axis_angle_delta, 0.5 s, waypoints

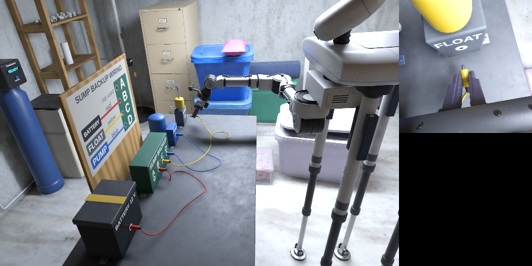R 729 -432 60, 46 -8 -88, -15 -99 0, 13. Base. Camera 618 986 776, 5 -86 -51, -100 -2 -7

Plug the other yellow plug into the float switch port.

position: 0.6 -0.2 -0.2; rotation: -0.81 -0.54 0.23 0.2; gripper: 0.0
base: 0.0 0.0 0.0
